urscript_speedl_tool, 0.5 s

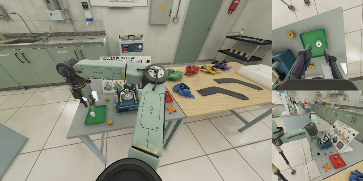R -282 423 360, 1 100 -1, -99 1 10, 38. Base. Camera 1311, 0 65 76, 100 0 0

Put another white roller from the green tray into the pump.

speedl(in_tool([0.004, 0.010, 0.077, 0.00, 0.00, 0.00]), a=5)
rq_move(173)
set_base([0.000, 0.000, 0.000])
